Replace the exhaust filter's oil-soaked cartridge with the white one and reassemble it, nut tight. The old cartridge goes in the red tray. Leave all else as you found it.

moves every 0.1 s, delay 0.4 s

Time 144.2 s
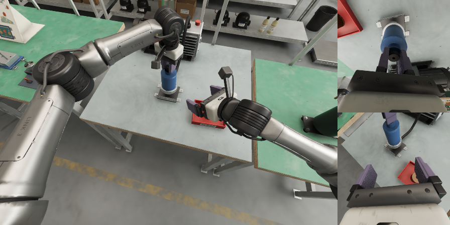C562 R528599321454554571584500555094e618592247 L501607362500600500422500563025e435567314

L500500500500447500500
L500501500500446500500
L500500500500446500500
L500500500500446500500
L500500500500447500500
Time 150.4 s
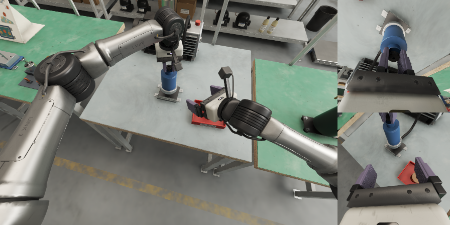C562 R528599321454554571584500555094e618592247 L501607362500600500400500500024e435568314

L500500500500499500500
L500500500500473500500
L500500500500457500500
L500500500500449500500e502507500
L500500500500447500500
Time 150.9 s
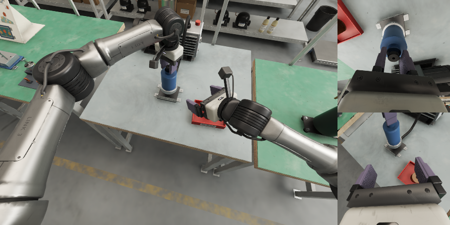C562 R528599321454554571584500555094e618592247 L501607362500600500424500565034e435567314

L500501500500446500500
L500500500500446500500
L500500500500446500500
L500500500500446500500
L500500500500446500500
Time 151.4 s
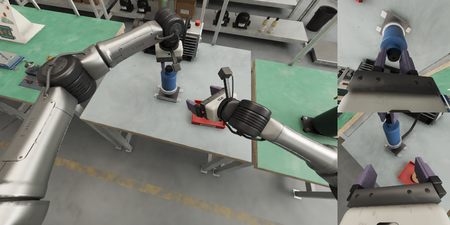C562 R528600321454554571584500555094e618592247 L501607362500600500401500484034e435569314

L500500500500447500500
L500500500500447500500
L500500500500446500500
L500500500501446500500
L500500500501446500500
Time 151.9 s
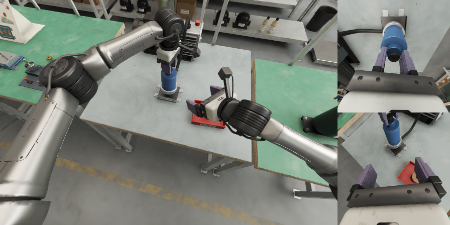C562 R528600321454554571584500555094e618592247 L501607362500600500463500407034e436570314

L500500500500446500500
L500500500500446500500
L500500500500447500500
L500500500500447500500
L500500500500446500500
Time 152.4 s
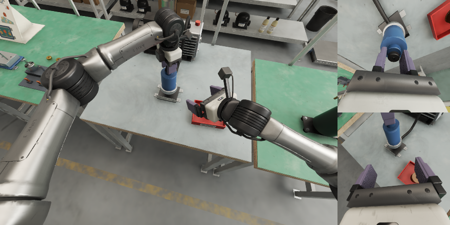C562 R528600321454554571584500555094e618592247 L501607362500600500560500420034e436572314

L500500500500446500500
L500500500500446500500
L500500500500446500500
L500500499500446500500
L500500499500446500500
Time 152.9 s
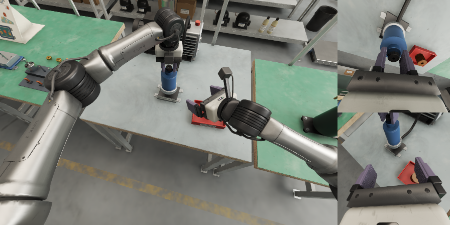C562 R528600321454554571584500555094e618592247 L501607362500600500600500509034e436573314

L500500500500447500500
L500500501500447500500
L500500500500448500466
L500500500500459500500
L500500500500472500500
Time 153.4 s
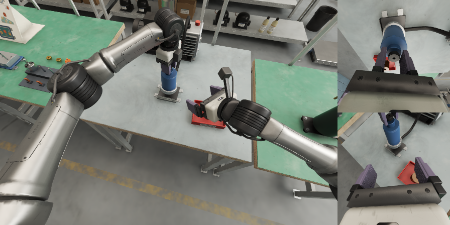C562 R528600321454554571584500555094e618592247 L501607361500600500543500590034e437576313

L500500500500485500500
hold
hold
hold
hold
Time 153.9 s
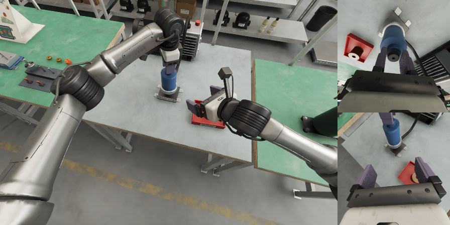C562 R528600321454554571584500555094e618592247 L501607362500600500470500596029e437578313

hold
L500500500500516500500
L500500500500533500500
L500500500500544500500
L500500500500550500500
L500500500500553500500
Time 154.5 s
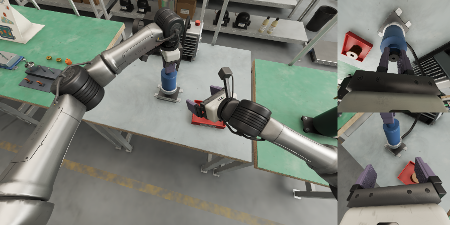C562 R528600321454554571584500555094e618592247 L501607362500600500472500596023e437578313

L500500500500554500500
L500500500500554500500
L500500500500554500500
L500500500500553500500e499499500
L500500500500553500500
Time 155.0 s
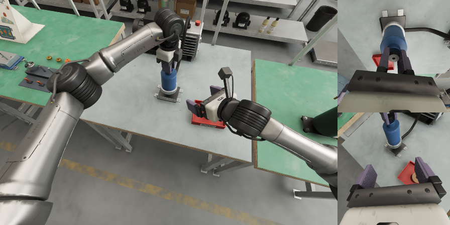C562 R528600321454554571584500555094e618592247 L501607362500600500558500582023e436575313

L500500500500554500500
R500500500 L500500500500554500500
L500500500500554500500
L500500500500554500500
L500500500500554500500
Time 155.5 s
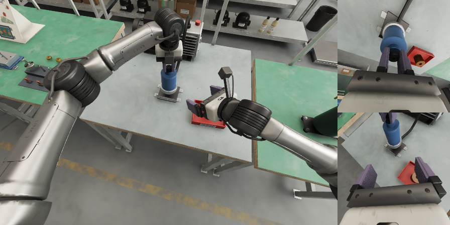C562 R528599321454554571584500555094e618592247 L501607362500600500600500493023e436573314

L500500500500554500500
L500500500500553500500
L500500500500553500500
L500500500500554500500
L500500500500554500500
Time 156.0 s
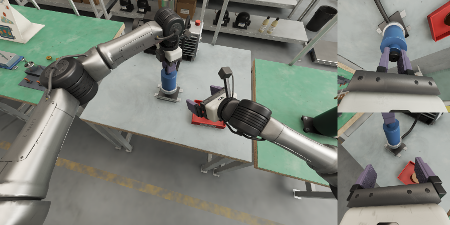C562 R528599321454554571584500555094e618592247 L501607362500600500546500411023e436571314

L500500500500554500500
L500500500500554500500
L500500500500554500500
L500500500500554500500
L500500500500554500500
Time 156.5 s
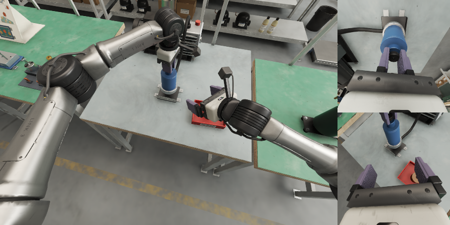C562 R528599321454554571584500555094e618592247 L501607362500600500448500414023e435569314

L500500500500554500500
L500500500500554500500
L500500500500551500511
L500500500500541500500
L500500500500526500500
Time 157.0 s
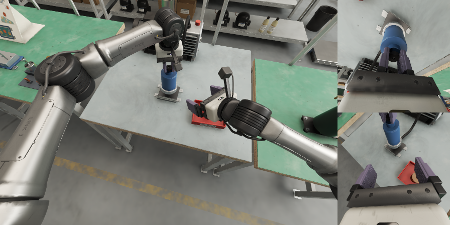C562 R528599321454554571584500555094e618592247 L501607361500600500400500500023e435568314

L500500500500499500500
L500500500500474500500
L500500500500457500500
L500500500500449500500
L500500500500447500500
